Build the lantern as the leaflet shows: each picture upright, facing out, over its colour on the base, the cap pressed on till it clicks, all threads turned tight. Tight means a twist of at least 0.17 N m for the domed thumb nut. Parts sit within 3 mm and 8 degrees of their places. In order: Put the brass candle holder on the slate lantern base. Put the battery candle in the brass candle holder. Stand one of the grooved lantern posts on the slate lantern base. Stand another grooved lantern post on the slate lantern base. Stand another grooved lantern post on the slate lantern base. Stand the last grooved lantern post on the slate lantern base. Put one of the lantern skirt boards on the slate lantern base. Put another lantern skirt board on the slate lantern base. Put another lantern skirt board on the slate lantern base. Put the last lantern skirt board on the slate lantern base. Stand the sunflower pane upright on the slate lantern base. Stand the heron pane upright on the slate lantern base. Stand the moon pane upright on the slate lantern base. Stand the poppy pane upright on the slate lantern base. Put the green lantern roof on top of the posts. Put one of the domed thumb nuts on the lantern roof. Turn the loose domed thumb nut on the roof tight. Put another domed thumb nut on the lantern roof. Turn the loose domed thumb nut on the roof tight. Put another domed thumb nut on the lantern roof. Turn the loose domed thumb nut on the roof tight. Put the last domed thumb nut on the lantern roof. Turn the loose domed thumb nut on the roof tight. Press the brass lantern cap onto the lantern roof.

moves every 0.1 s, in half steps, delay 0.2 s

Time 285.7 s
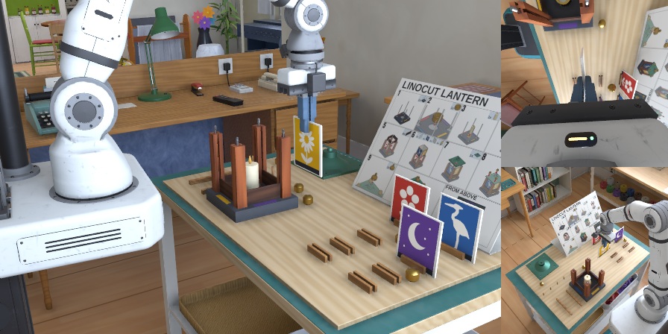C519 R524581536501600500588500548003e455463514

R400438565
R400440565
R399446563
R412480555
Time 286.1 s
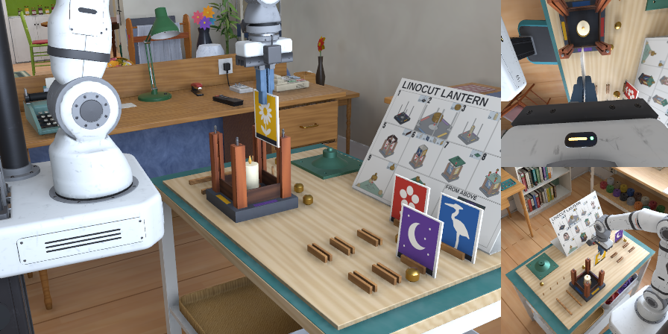C519 R503569549501600499588500547003e436458511

R429518544
R460542528
R485542512
R497528503
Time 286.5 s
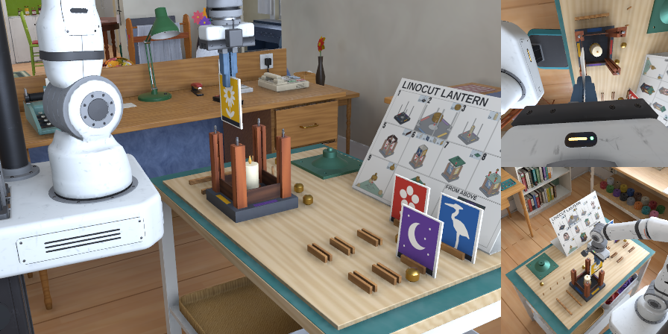C519 R485564560501600499588500547003e426457507

hold
hold
hold
R501508502
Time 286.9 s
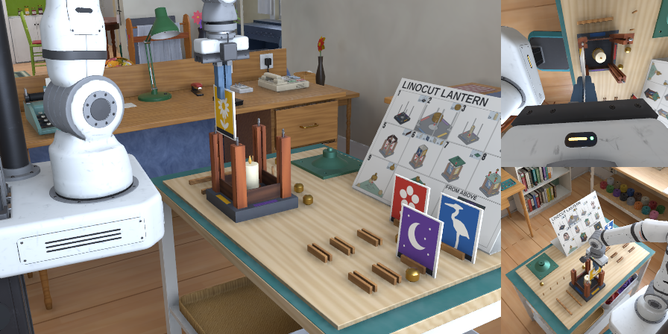C519 R483570561500600499588500547003e428457509

R501518502
R500528500
R500534500
R500554500
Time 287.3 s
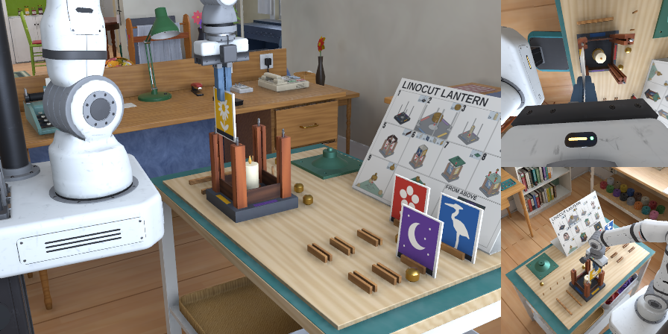C519 R483573562500600499588500547003e430457511

R500574500
R500586500
R500584500
R500566500
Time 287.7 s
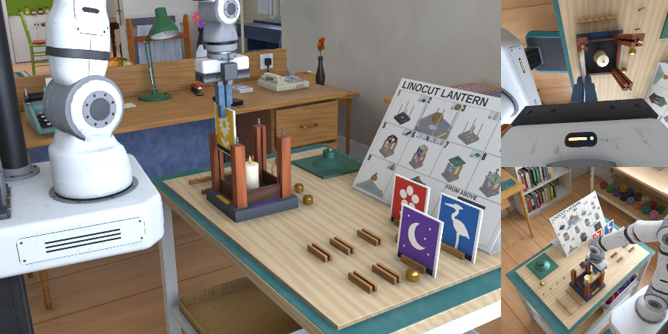C519 R483583562500600499588500547003e436458516

R500546500
R500528500
R500518500
hold
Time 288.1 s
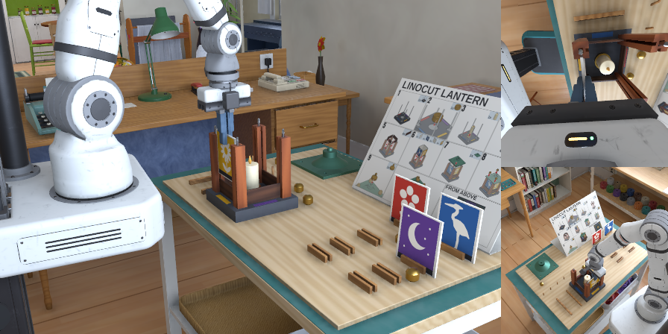C519 R483598562500600499588500547003e446462526

hold
hold
R500500500500500500512
hold
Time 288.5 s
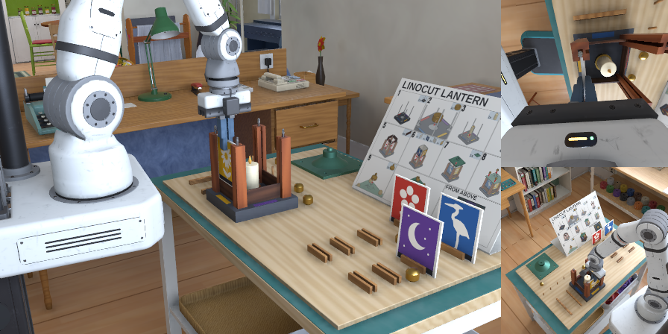C519 R483599562500600500588500547003e447462526

hold
hold
hold
hold
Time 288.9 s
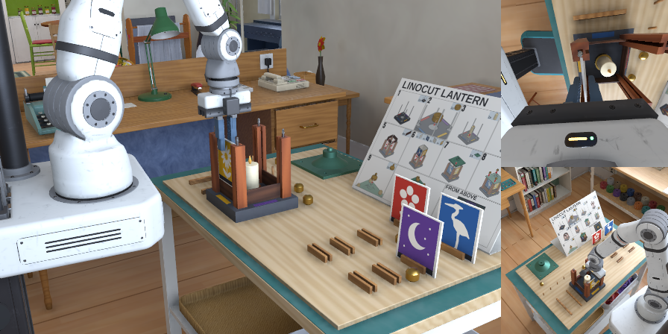C519 R483599562500600500588500547015e447462527

R499478498
R501452498
R511418493
R529406484500500500519
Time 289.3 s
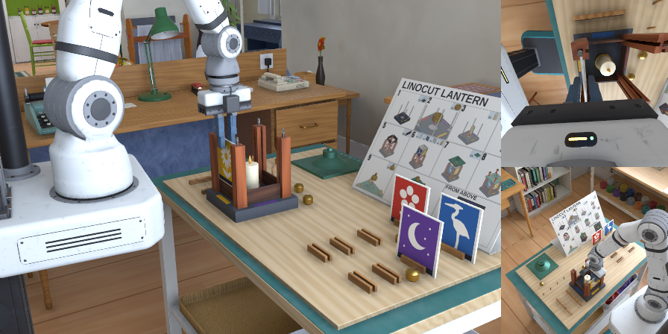C519 R483597562500600500588500547015e446462526

R565432464
R599472444
R619504436
R623514433
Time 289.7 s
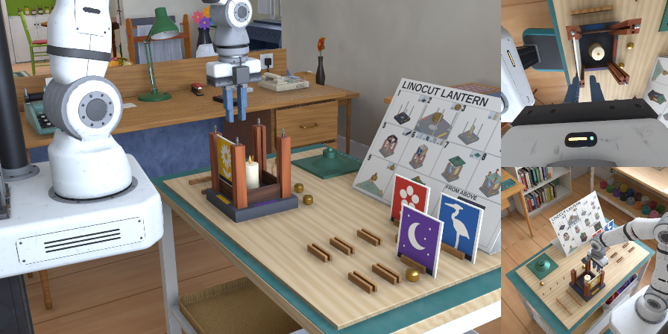C519 R495581555500600500588500547028e440459516

R620518432
R622518429
R622520429499498498500
R622520431
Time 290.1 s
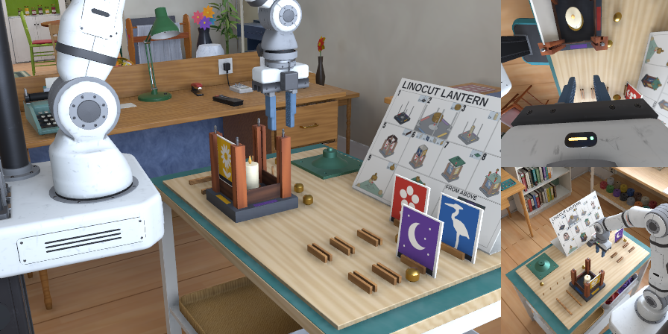C519 R516584543499600500588501547034e451462516

R620518432
R622518431
R622520431
R622520431498498499500
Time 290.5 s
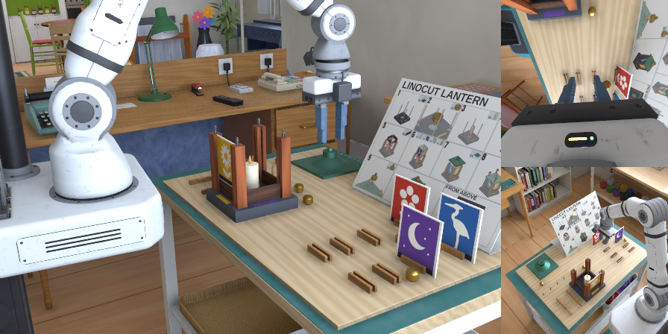C519 R541587529499600501588500548034e469469514

R622520431
R620520432
R620520432
R619522434
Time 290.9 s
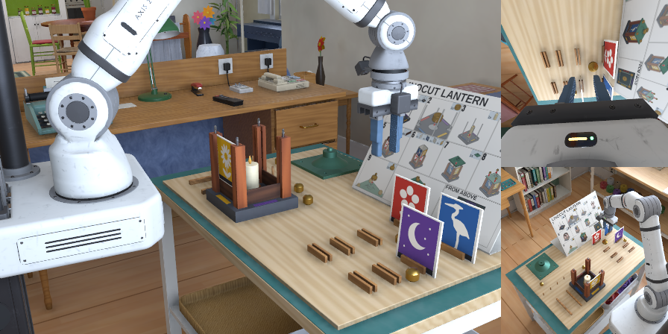C519 R566591515499600500587501549034e486480509

R608538439
R588554451500498500500
R556558470
R525550487
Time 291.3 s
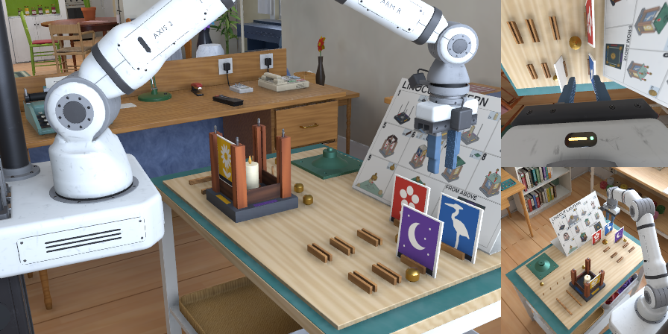C519 R589597502499600500587501549034e503497503

R505530496
R500512500
hold
hold
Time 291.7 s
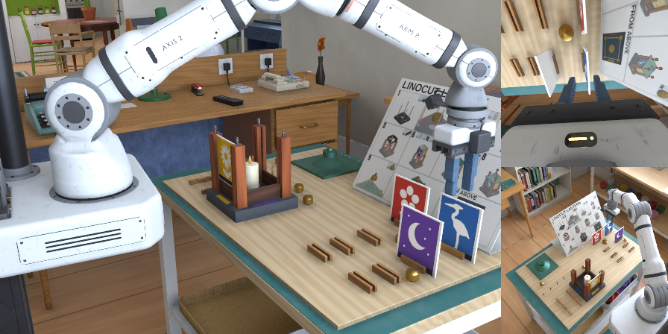C519 R594605499499600500587501549034e510507501

R500520500500502500500
R500542500
R500552500
R500546500
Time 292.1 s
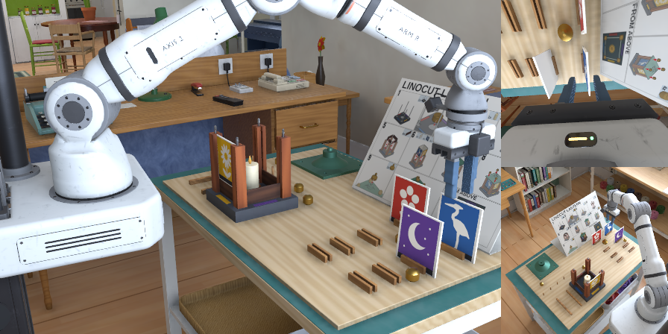C519 R594607499499600500587501549034e510508501

R500526500499500498500
R500510500
hold
R498498501500500500466
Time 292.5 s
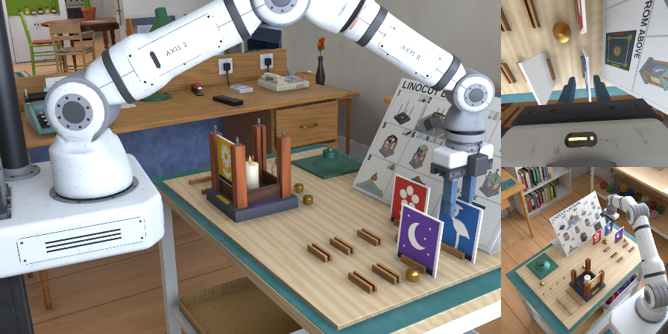C519 R594615499499600500587501549034e513512501

hold
hold
hold
hold
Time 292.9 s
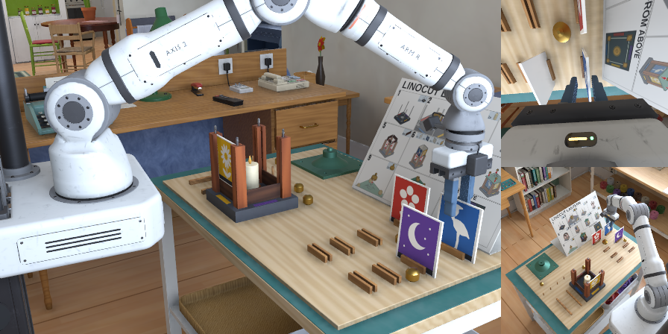C519 R594615499500600500587501549022e513512501

hold
hold
hold
R500478500
R500452500
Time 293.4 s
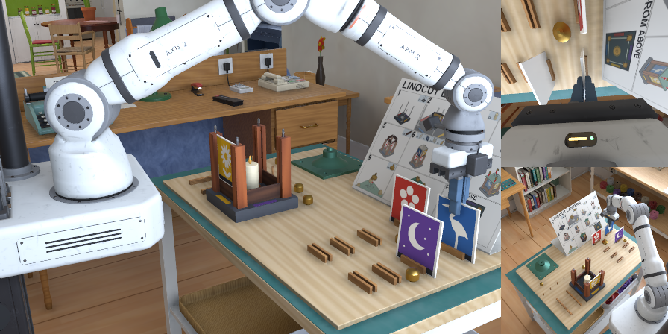C519 R594615499500600500587501549003e513512501

R500418500
R496396501
R489378507500504500500
R472380520500512500500
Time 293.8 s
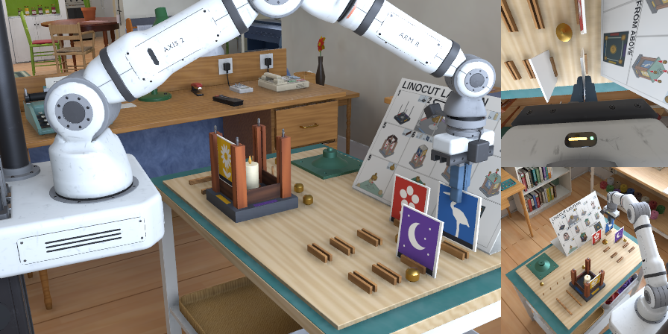C519 R594607499500600500587500549003e510508501

R443406543500524500500
R416438565501536502500
R401460577501542502500
R398470582501544502500
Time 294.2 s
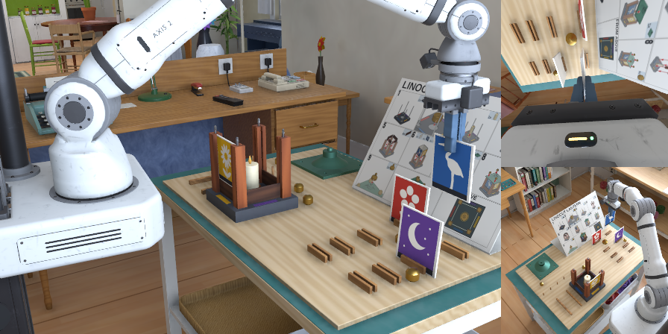C519 R589584504500600500591500541003e501494504

R396474582501546502500
R396474582501546502500
R396474581500544500500
R396474581500544500500
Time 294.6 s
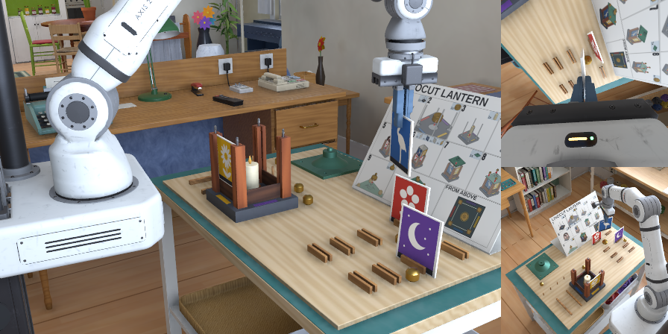C519 R568577520500600499599500511003e484478511

R396474581501546502500
R396474582501546502500
R396474582501544502500
R396472582502544499500
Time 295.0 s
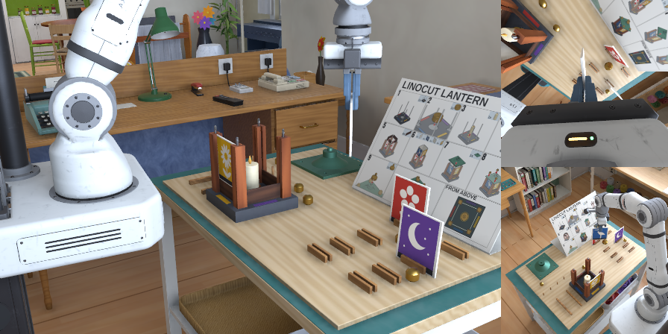C519 R546571537500600499598500478003e467468516

R396472582502544501500
R398474582501546502500
R398474582501546502500
R396474582501544502500
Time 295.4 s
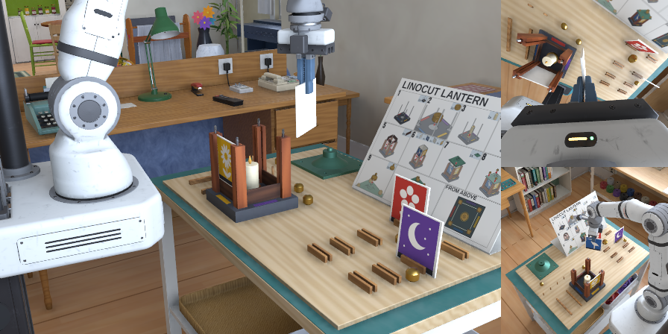C519 R525566553500600500586499449003e451462518

R396474582501544502500
R400482581501544502500
R416512571500538500500
R434544553500530500500
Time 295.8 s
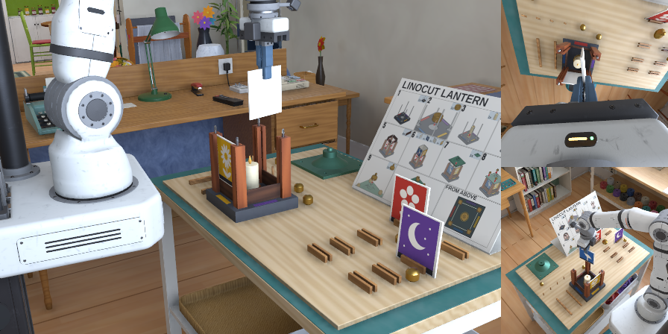C519 R503560570500600499565499424003e440459518

R463556531502516501500
R487548514502506501500
R499526502
R500510500
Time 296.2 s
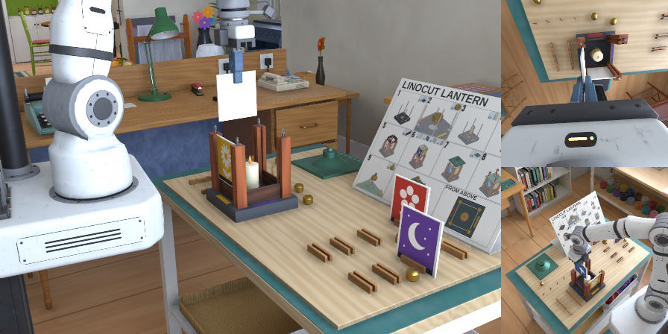C519 R489567581500600499547499412003e438460521

hold
hold
R502508499
R502518499
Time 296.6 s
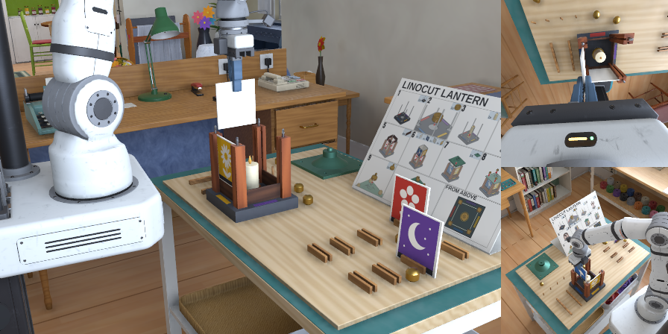C519 R489570581500600499547500412003e439460522

R502528499
R500534500
R500554500
R500572500
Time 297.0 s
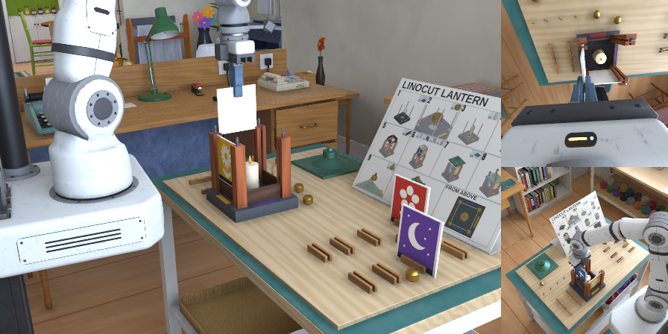C519 R490574581500600500547500412003e440461524

R500586500
R500584500
R498566501
R500546500
